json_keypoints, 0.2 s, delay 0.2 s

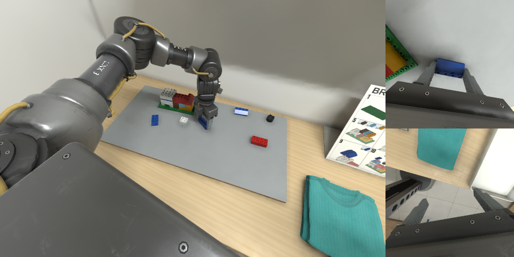R 313 -409 284, 0 0 -100, 61 -79 0, 110. L 574 265 31, 0 0 -100, -43 -90 0, 62. Base. Head 32 51. Camera 115 40 611, 53 33 -78, 53 -85 0
{"right": {"points": [312.9, -409.2, 403.9, 273.1, -357.9, 283.9, 352.3, -460.7, 283.9]}, "left": {"points": [574.5, 264.7, 150.6, 556.5, 227.4, 30.6, 591.9, 301.9, 30.5]}, "base": [0.0, 0.0, 0.000], "head": [0.558, 0.891]}

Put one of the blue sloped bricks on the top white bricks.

{"right": {"points": [312.9, -409.1, 404.0, 273.1, -357.8, 284.0, 352.3, -460.6, 284.0]}, "left": {"points": [574.7, 264.6, 159.4, 560.2, 231.1, 39.4, 588.6, 298.2, 39.4]}}
